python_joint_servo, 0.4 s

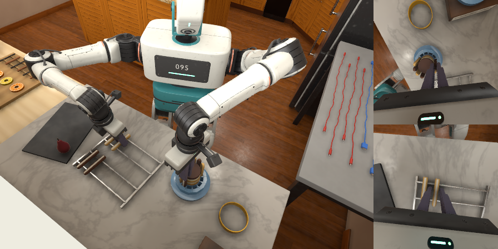R joints 96 53 -88 115 -72 94 -89, 362 -196 906, -18 10 -98, 47 88 0, 27. L joints 130 11 -126 76 -44 79 106, 504 76 1000, 0 0 -100, 85 -52 0, 9. Torso joints 288. Base. Camera 812 98 1618, -63 -6 -77, -15 99 5
right.servo_j([1.676, 0.925, -1.541, 2.010, -1.261, 1.642, -1.550])
right.gripper.move(0.027)
left.servo_j([2.276, 0.198, -2.206, 1.335, -0.776, 1.374, 1.845])
left.gripper.move(0.009)
torso.move(0.288)
base.move(0.000, 0.000, 0.000)

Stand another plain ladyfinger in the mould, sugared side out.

right.gripper.move(0.010)
left.servo_j([2.264, 0.200, -2.213, 1.352, -0.785, 1.351, 1.853])
left.gripper.move(0.017)
